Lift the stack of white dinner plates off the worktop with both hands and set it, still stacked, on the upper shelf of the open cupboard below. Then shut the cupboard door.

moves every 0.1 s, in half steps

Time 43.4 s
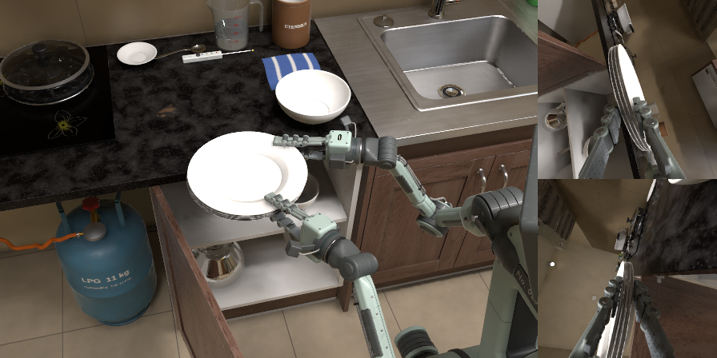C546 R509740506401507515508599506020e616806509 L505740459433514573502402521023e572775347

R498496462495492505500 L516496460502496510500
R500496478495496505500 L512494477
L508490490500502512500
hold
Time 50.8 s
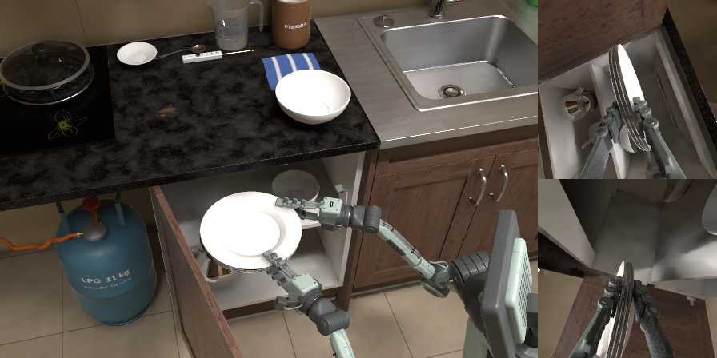C546 R512812523403507525508600505020e630869500 L503812476441514580505402520023e573834356

R508570529495508505500 L504570532504508509500e514524509
R506566531495508505500 L502566532504508507500e511516512
R502560540495506505500 L498562543504510507500
R498548553497506505500 L495550556504510509500
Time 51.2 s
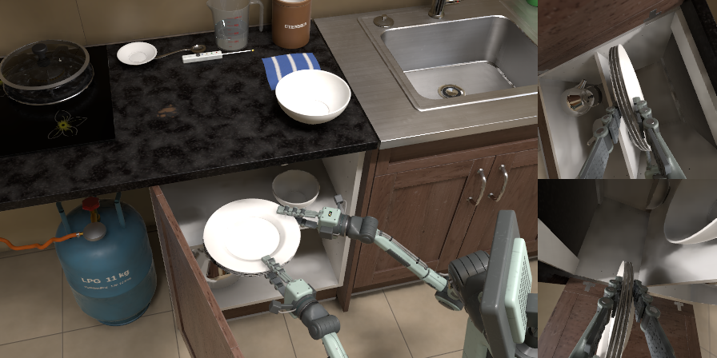C546 R513829531405507529508600505020e639872493 L501829485445514583506402520023e575837361

R495540558495508505500 L492542561504510509500
R495544548e502504491 L494544550
R498552529495504505500 L498552531504506507500
R498544513493502497500 L501546514502504502500
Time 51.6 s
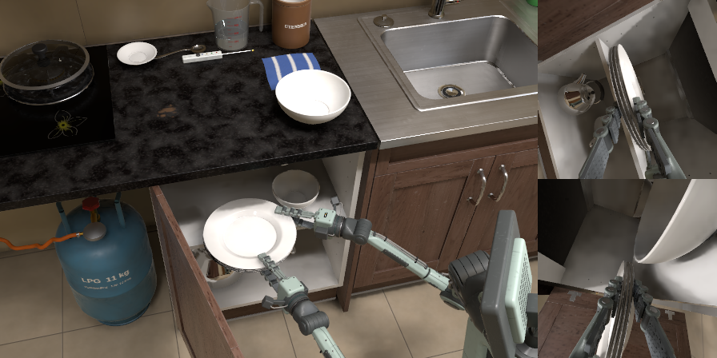C546 R512842541406507533509600504020e642872493 L499842495448514585506402520023e575833371

R496522503492502491500 L503524504499504496500
R496502501493502493500 L502504500499502496500
R496498501493502495500 L502500500502502498500
R496500501493500495500 L500504500501502496500
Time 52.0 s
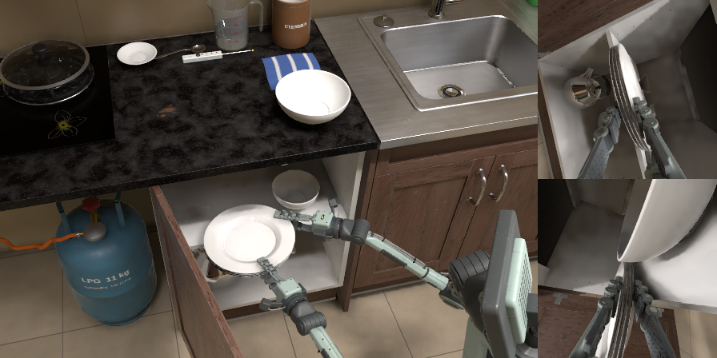C546 R512847542407516533518598501020e641871494 L498846496450520584499402522022e573830372

R496500499493500495500 L498506498499504496500e483464495
R498502498493500495500 L498506498497502496500e485466497
R498504498491498494500 L498506498495500497500
R498506498488498492500 L500508500495500495500
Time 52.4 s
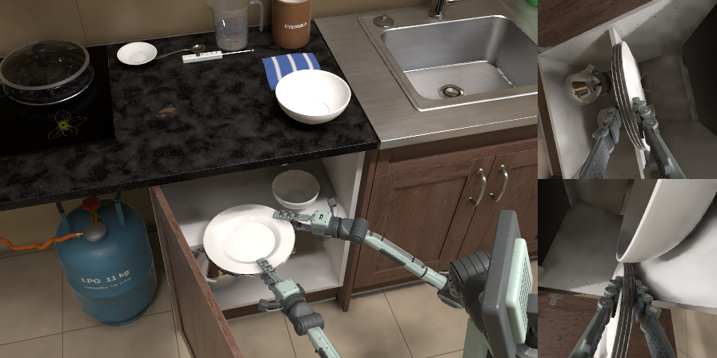C546 R511847543408519534520598502020e640871495 L498847496452521585495403522021e571824371

R498508498488500490500 L498510498495500495500
hold
R496508499
hold
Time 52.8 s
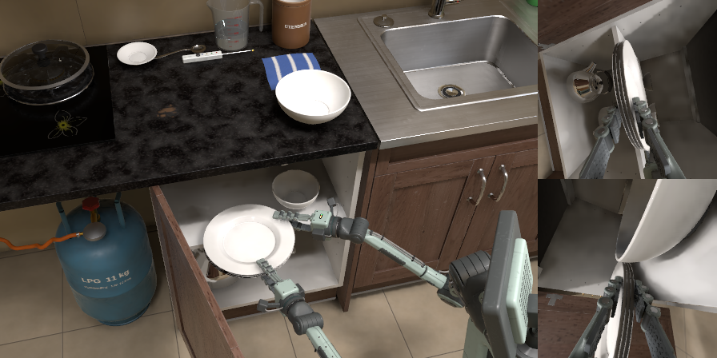C546 R511847542408520534521598501021e640871495 L498847496453523585493403523021e570821371

hold
hold
R498504498
hold
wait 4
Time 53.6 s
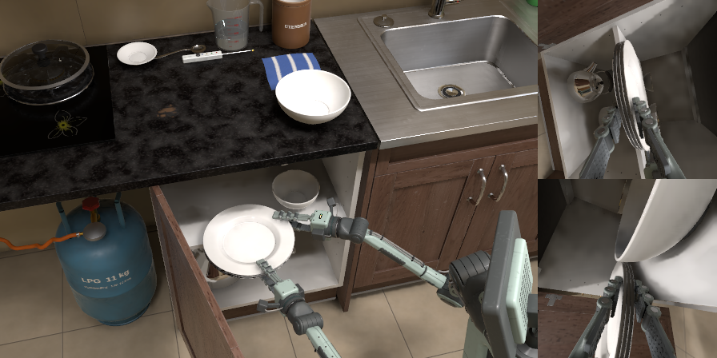C546 R511847542408520534522598500022e640871495 L498848496453524585492403523021e570821371

hold
hold
hold
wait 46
R500500500500500500500
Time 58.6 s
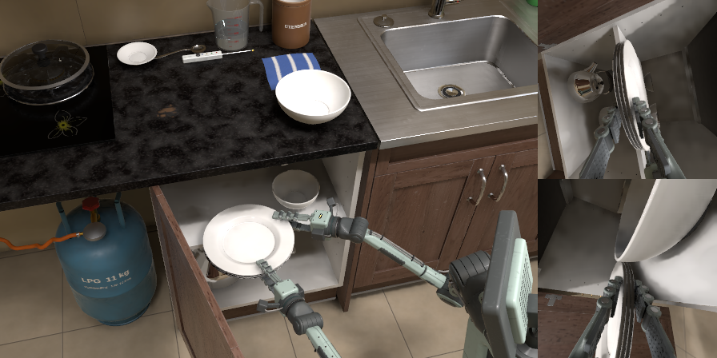C546 R511847542408521533522598500022e640871495 L498848496452524585492403523021e570821371

hold
hold
hold
R500500500493500495523
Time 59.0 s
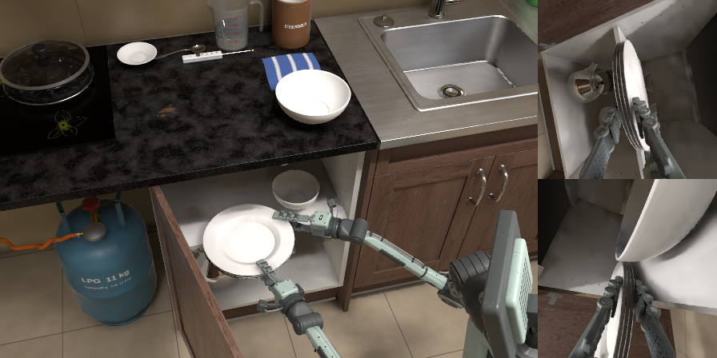C546 R511847542408518534520598503021e640871494 L498848496453524585492403523021e570821371

hold
hold
hold
hold
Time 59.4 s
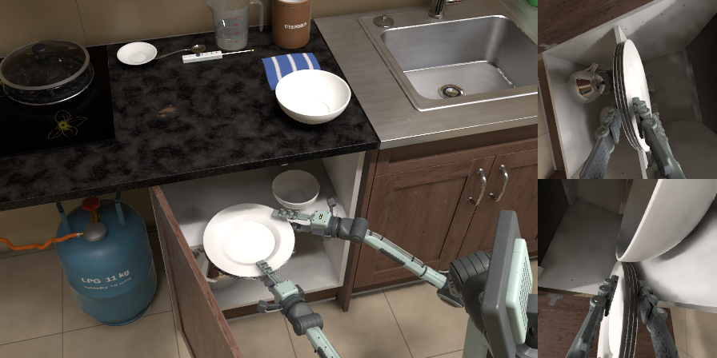C546 R511847542408520534521598501041e640871495 L498849496452524585492403524020e570822372

hold
R504504499
R516504489493500495500
R532504477493500493500
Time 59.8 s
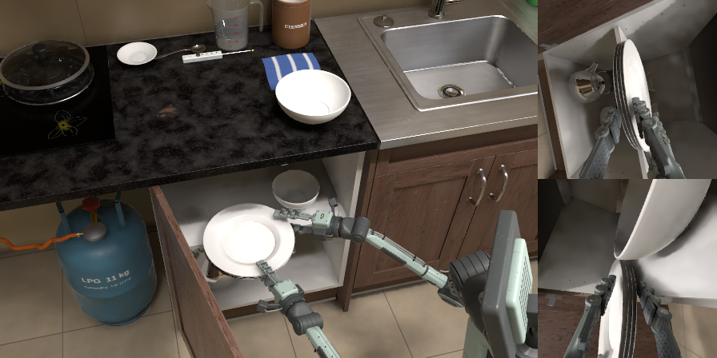C546 R513847541408523533524597497044e641871495 L498849496453525585492403524020e570821372

R547502468
R552500465500498500503
R548498456498496500500e553498469
R538496447496492501507e547496472
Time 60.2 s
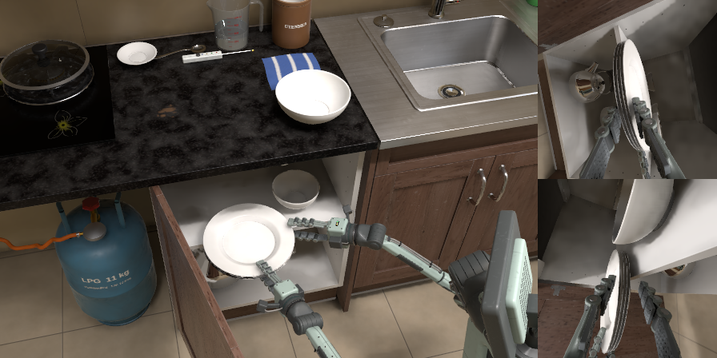C546 R524848532408525531525597496045e651871490 L498849496453525584492403524020e570821372

R527496440496488501500e544490483
R517496433494484501505e539488492
R508496429494482501500
R502498430494482501500
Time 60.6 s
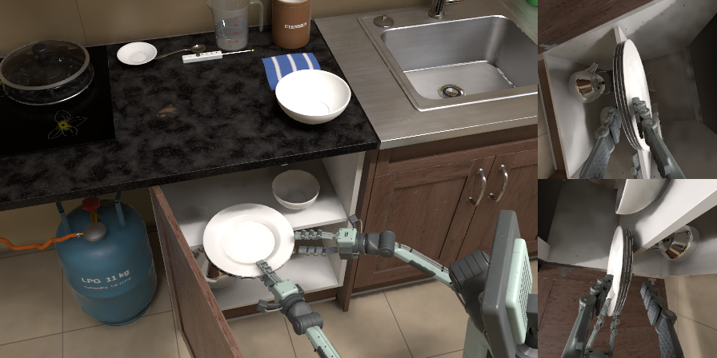C546 R528847518405525519525597495054e659869487 L498848496452525584492403524020e570821372

R494500432495482503500
R483502434496484503500
R467502449496486501500e474510503
R456500466498490500500e457516509
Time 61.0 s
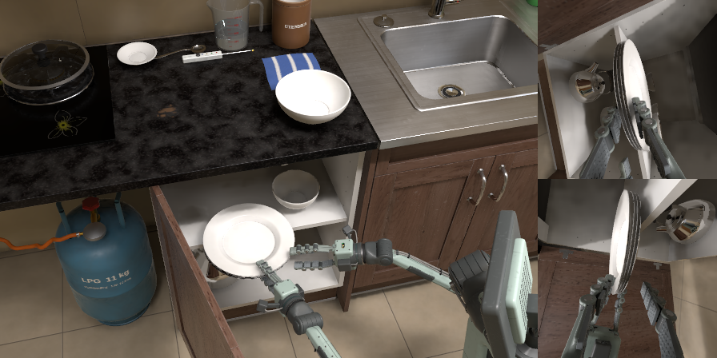C546 R523848505403524508524597495054e659869487 L498848496452525584492403524020e570821372

R458500484e456514513
R465500497e462510512
R472498502e467508509
R476498503e475506505
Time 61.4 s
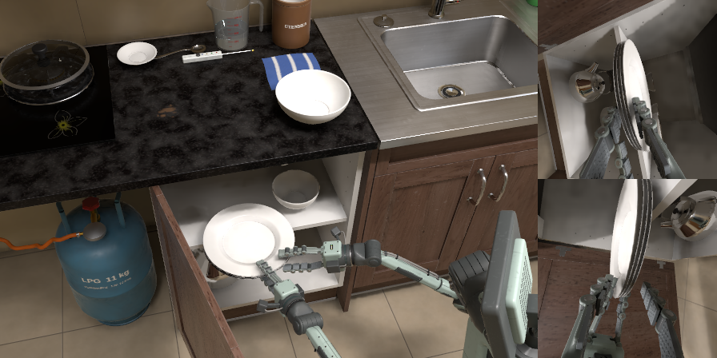C546 R515848504403524507524597495054e650872489 L498848496452525584492403524020e570821372

R480498502e476504505
R480498502e478504504
R480500502e478504504
R482498502e478504504
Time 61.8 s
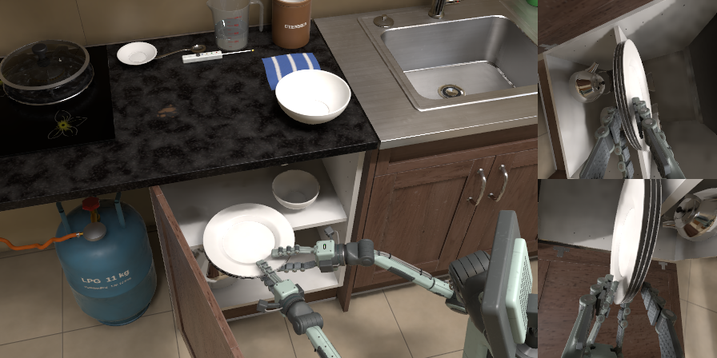C546 R510848504403524507524597495054e645873490 L498848496452525584492403524020e570821372

R488498500e486502503
Re496500501
hold
R502498500500500500460
R502498500500500500460
R500498500500500500460
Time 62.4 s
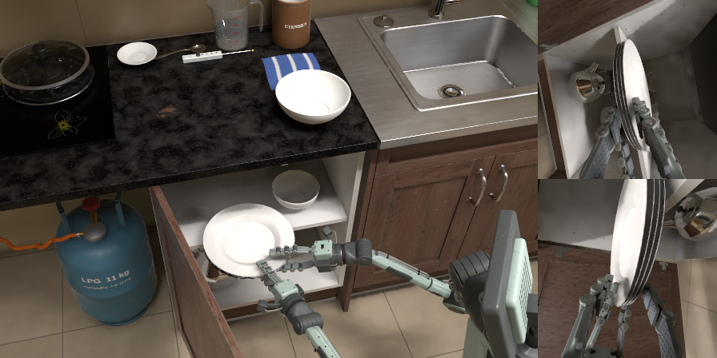C546 R509848504403525507524597495054e643873490 L498848496452525584492403524020e570821372

hold
hold
R502498500500500500460
R502498500500500500461
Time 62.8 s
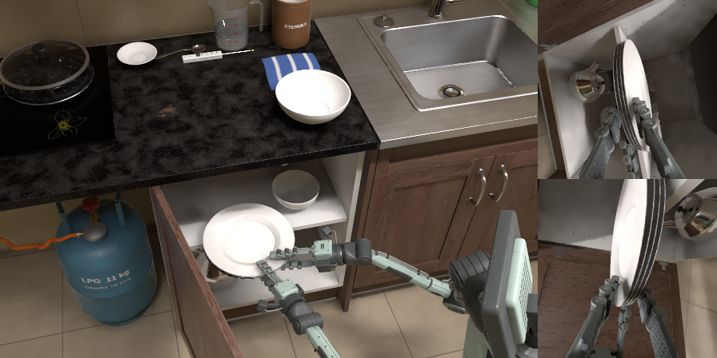C546 R509848504403525507524597495026e643873490 L498848496452525584492403524020e570821372

hold
hold
hold
hold
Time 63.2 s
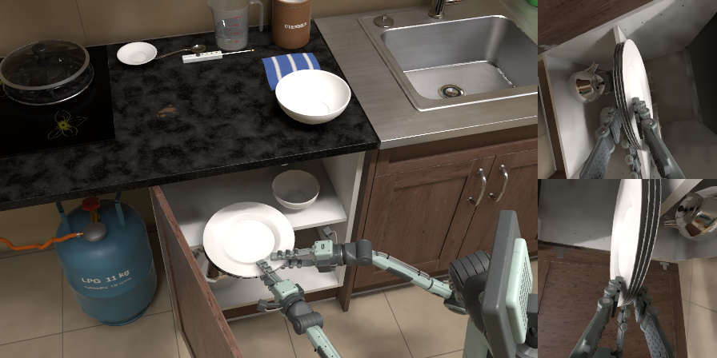C546 R509848505403523507523597494020e644873489 L498848496452525584492403524019e570821372

hold
R500498500502498498500
hold
hold
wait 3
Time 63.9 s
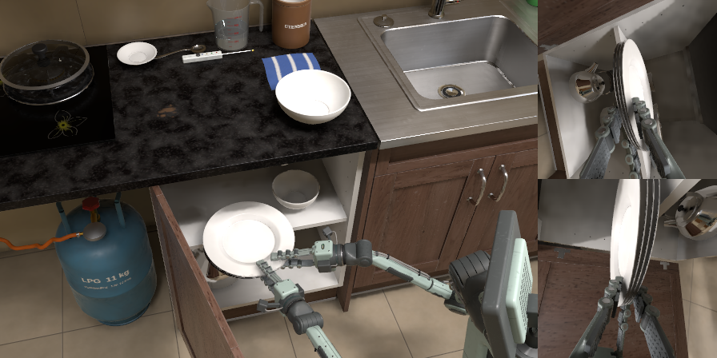C546 R509848505403523507523597494019e644873489 L498848496452525584492403524019e570821372

hold
hold
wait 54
L500498500500500500500
hold
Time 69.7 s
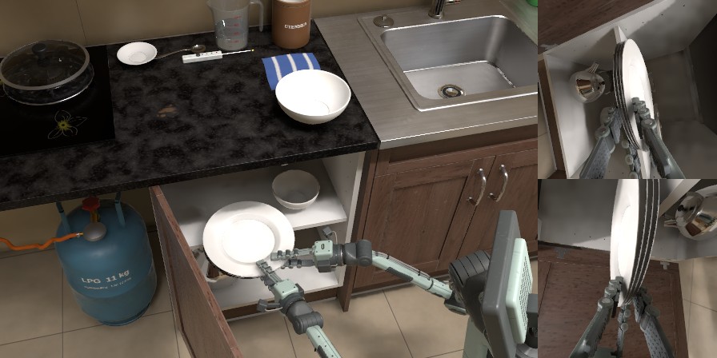C546 R509848505403523507523597494019e644873489 L498848496452525584492403524019e570821372

hold
hold
L500498500500500500529
hold
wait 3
